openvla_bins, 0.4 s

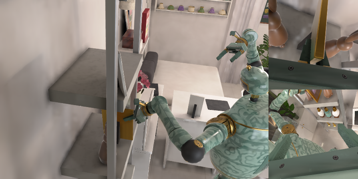R 533 -180 1423, -74 66 -11, -32 -20 93, 110. L -42 149 1279, -78 36 51, 19 -64 75, 12. Camera 2177, 5 -85 -52

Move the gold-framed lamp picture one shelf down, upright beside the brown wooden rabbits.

128 128 128 128 128 128 255 103 128 133 128 128 127 0
